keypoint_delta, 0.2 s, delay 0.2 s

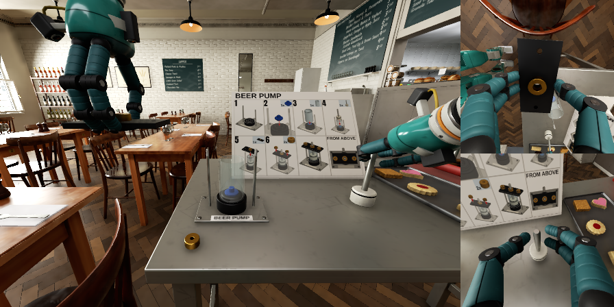R 317 117 347, 11 58 81, 99 0 -13, 22, tips 0 -20 145, 12 20 146, -12 19 146. L -165 24 259, 0 100 -1, 0 1 100, 53, tips 0 35 145, 12 -34 146, -12 -34 146. Base. Head 0 17. Camera 233, 0 29 96, 100 0 0

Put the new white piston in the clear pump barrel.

R500502502506499499494499500t500503500i500496500m500497500 L500500500500500486500500515t500483496i500514497m500514497 B500500500
